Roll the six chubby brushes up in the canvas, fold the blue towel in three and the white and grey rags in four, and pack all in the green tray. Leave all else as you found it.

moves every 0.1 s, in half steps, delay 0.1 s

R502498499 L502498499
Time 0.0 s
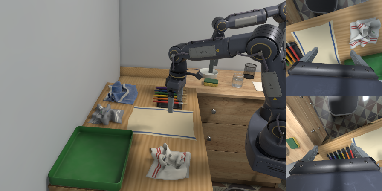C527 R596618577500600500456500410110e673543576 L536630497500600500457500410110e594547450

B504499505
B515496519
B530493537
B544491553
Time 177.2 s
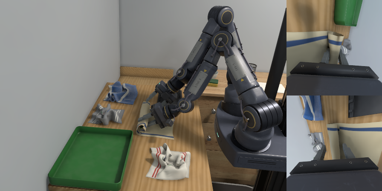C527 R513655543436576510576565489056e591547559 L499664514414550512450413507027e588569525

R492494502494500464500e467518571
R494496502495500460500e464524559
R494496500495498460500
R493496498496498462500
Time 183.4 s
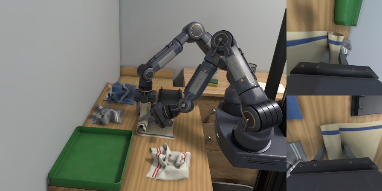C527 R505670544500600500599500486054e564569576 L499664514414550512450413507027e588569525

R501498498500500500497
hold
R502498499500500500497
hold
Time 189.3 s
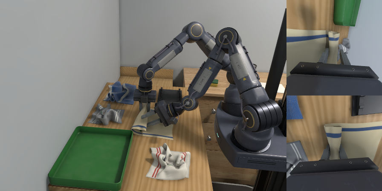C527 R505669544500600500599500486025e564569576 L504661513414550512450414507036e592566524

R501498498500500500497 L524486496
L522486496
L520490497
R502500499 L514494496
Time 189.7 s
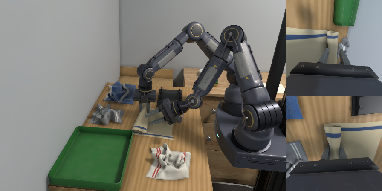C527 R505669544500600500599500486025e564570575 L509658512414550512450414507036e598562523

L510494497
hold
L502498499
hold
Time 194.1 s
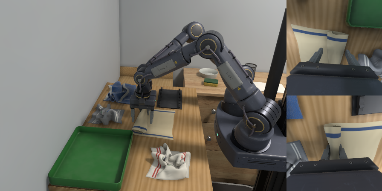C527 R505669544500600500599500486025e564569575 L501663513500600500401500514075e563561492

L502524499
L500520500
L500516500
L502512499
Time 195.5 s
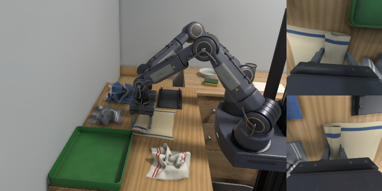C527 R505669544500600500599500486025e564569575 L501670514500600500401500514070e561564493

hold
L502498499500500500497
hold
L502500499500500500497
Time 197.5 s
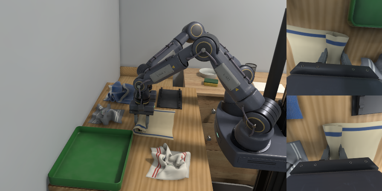C527 R505669544500600500599500486025e564569575 L501669514500600500401500514040e561564493

hold
L502498499500500500497
hold
L502498499500500500497
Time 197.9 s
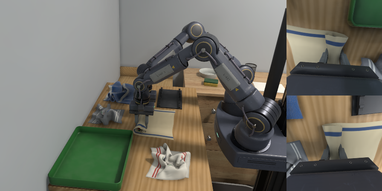C527 R505669544500600500599500486025e564569575 L501670514500600500401500515034e561564493

hold
L502498499501500502497
hold
L502500499500500500497
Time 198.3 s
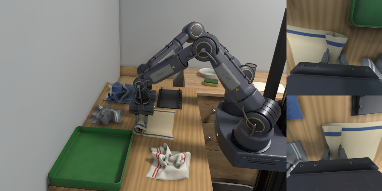C527 R505669544500600500599500486025e564569575 L501669514500600500401500514028e561564493

L502500499
L502500499500500500497
hold
hold
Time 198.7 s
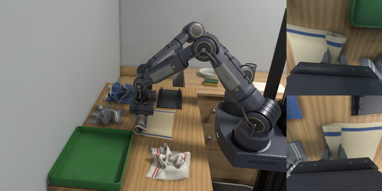C527 R505669544500600500599500486025e564569576 L501669514500600500401500514026e561564493

hold
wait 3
L500500500
hold
hold
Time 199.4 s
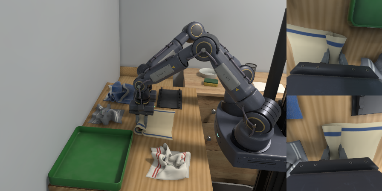C527 R505669544500600500599500486025e564569576 L501670514500600500401500514026e561564493

L500498500
hold
hold
hold
hold
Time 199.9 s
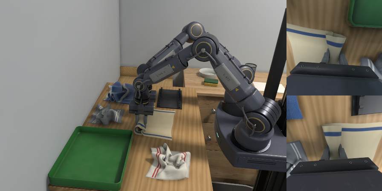C527 R505669544500600500599500486025e564569575 L501669514500600500401500514026e561564493

L502500499e494504491
L502500499500500500497e486502471
Le477504452
Le475506447
Le476510449
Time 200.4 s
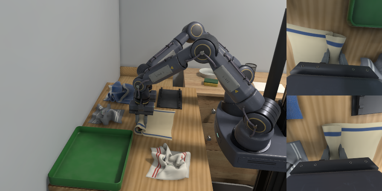C527 R505669544500600500599500486025e564569575 L501669514500600500401500514026e557564485

Le476512449
Le476516449
Le476518449
Le476522451
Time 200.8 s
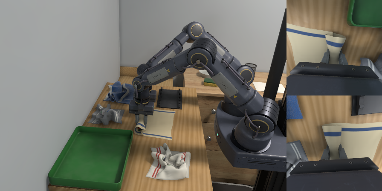C527 R505669544500600500599500486025e564569575 L501669514500600500401500514026e554566476

Le474526451
Le475530453
Le475532455
Le475538455
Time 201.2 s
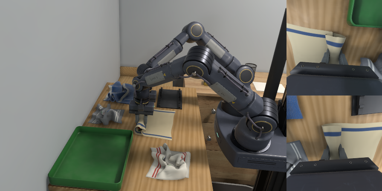C527 R505669544500600500599500486025e564569576 L501669514500600500401500514026e548572464

Le475542455
Le476546457
Le481540468
Re502494479
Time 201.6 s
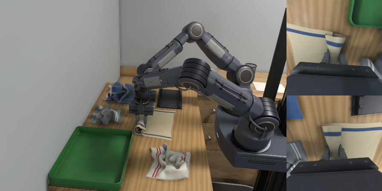C527 R505669544500600500599500486025e564569576 L501669514500600500401500514026e544578457

Re507488465
Re506488461
Re507490465
R502498499501500504500 L502500499501500502500
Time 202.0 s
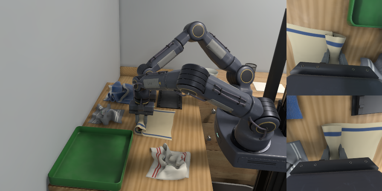C527 R505669544500600500599500486025e565567570 L501669513500600500401500514026e543581454

R502498499502500506500 L502498499502500506500
R501496502503500510500 L500498500501500510500
R501496502502500514500 L500496500500500515500
R501494502501500520500 L502494501501500520500
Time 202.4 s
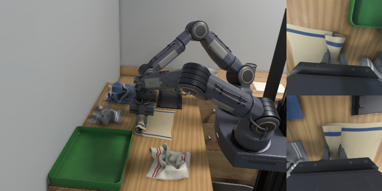C527 R505669544497600501599504485025e567565567 L501669513496600501401496514026e544579454

R500492500502500524500 L502494501505500526500
R500492500503500526500 L500494500505500528500
R500492500503500528500 L499494498503500526500
R501494502505500528500 L500492500503500526500e517476502
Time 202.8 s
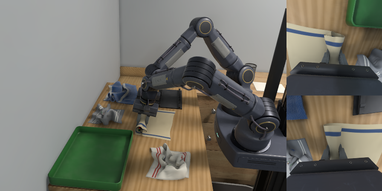C527 R505668544478598503596522486025e573559564 L500668514478597504404477514025e549572453

R500494500505500528497 L500492500503500526497e517478502
R500494500505500526500 L500494500503500526500
R501494502503500526500 L500494500503500526500
R501494502503500526500 L500494500503500526500
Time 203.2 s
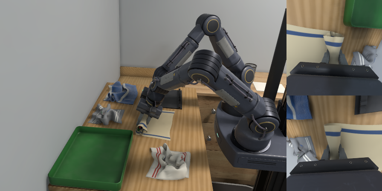C527 R504667544460591506590541487024e579555554 L500667513460591506410459513025e553567454

R502494499503500526500 L502494499503500526500
R502494499503500526500 L502494499503500528500
R502494499505500526500 L502494499503500526500
R501494502505500528500 L501494502503500526500
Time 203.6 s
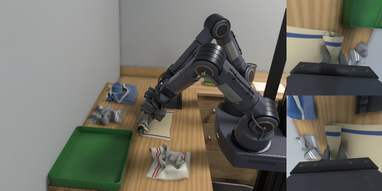C527 R504666544443582508581557488024e586557534 L500666513443582508419442511025e555564457

R500494500503500528500 L500494500503500526500
R501494502503500528500 L501494502503500528500
R501494502503500526500 L501494502503500528500
R501494502503500526500 L501496502503500528500
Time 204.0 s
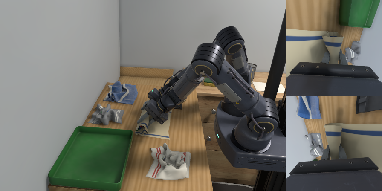C527 R504665544429569510569572490024e594569510 L500665513429569510431428510025e553566458

R501496502503500526500 L501496502503500526500
R500496500505500526500e524578435 L500496500502500524500
R500496500504500522500 L501496502503502520500
R501496502502500514500 L501496502502502514500
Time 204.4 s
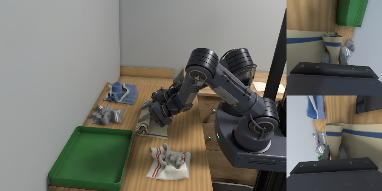C527 R504665544418557512556582492024e598581498 L499665513418557511444418508025e550570459

R501496502501500510500 L502496501500500508500
L502498501499500504500
hold
hold
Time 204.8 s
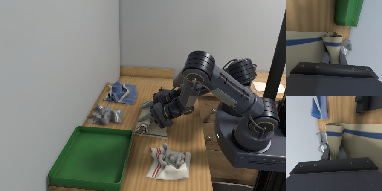C527 R504664544414550512550587493024e600588494 L499665514415551513450414507025e548572460

hold
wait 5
R502498501500500500509
hold
hold
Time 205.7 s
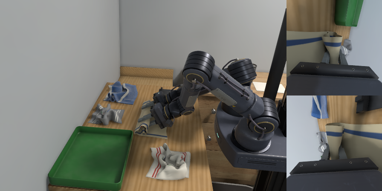C527 R504664544414550512550587493028e600588494 L499665514415551513450414507025e548572460

hold
L501498502500500500497
hold
R500496500
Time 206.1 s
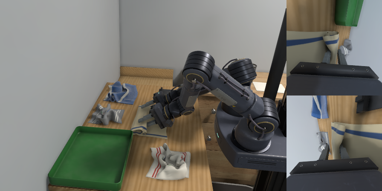C527 R504664544414550512550587493033e600588494 L499665514415551513450414507019e548572460

R504494501
R508492500
R508494500
hold
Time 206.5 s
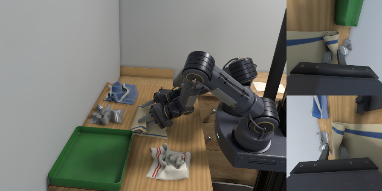C527 R504663544414550512550587493033e601587494 L499665514415551513450414507019e548572460

L502498501500500500497
L502498501500500500509
R502498501
R506496500
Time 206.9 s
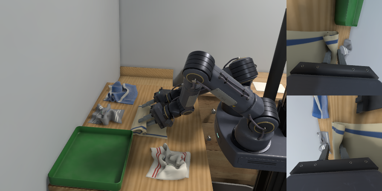C527 R504663544414550512550587493033e601587494 L499665514415551513450414507016e548572460

R510494499
R516490500
R521488501
R525486499
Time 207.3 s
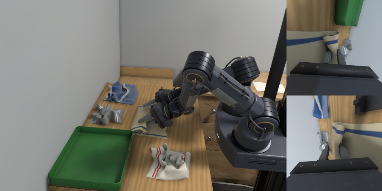C527 R507662543414550512550587493033e603586494 L499665514415551513450414507018e548572460

R529484498
R529484498
R527484499
R524486498
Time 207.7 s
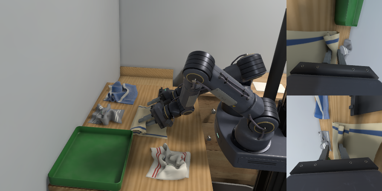C527 R512659543414550512550587493033e608583493 L499665514415551513450414507018e548572460

R520490499
R515492500
hold
hold
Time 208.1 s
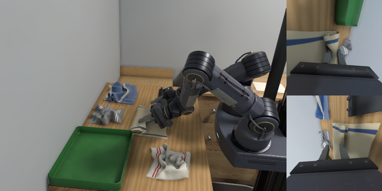C527 R515657542414550512550587493033e612581494 L499665514415551513450414507018e548572460

hold
hold
R502498501499500496540
R500498500498500492540
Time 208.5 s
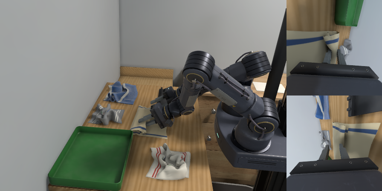C527 R515657542414550512550586493033e612581494 L499665514415551513449414507018e548572460

R498496501496502485540
R498496501496502476540
R497494503496500470538
R495494504495500466500
